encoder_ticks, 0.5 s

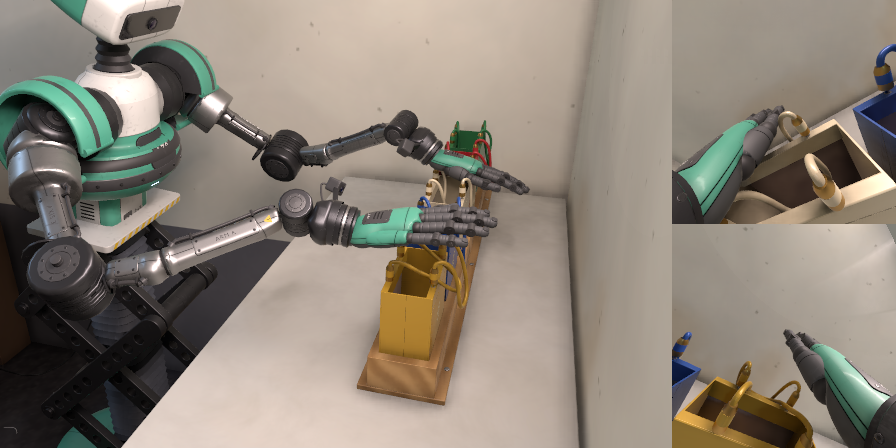R joints 55 45 -42 94 11 -38 58, 710 -232 197, 68 12 -72, 73 -7 68, 29, tips 55 104 74, 27 144 96, 4 153 102, -18 145 97, -40 123 85. L joints 56 12 -24 74 13 -63 26, 727 145 125, 31 -10 -95, -95 -5 -31, 29, tips 55 -104 74, 27 -143 97, 4 -153 102, -17 -145 97, -40 -123 85. Torso joints 248. Base. Camera 798 -1056 641, -26 87 -42, 96 28 -1
2668,2564,1564,3118,2168,1613,2706,29,55,104,74,27,144,96,4,153,102,-18,145,97,-40,123,85,2681,2189,1773,2890,2191,1337,2344,29,55,-104,74,27,-143,97,4,-153,102,-17,-145,97,-40,-123,85,248,0,0,2048

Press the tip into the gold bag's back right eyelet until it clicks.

2791,2529,1494,3013,2410,1486,2544,29,55,105,74,27,144,96,4,153,102,-18,145,97,-40,123,85,2727,2186,1788,2907,2206,1286,2336,30,55,-104,74,27,-144,97,4,-153,102,-17,-145,97,-40,-123,85,248,0,0,2048
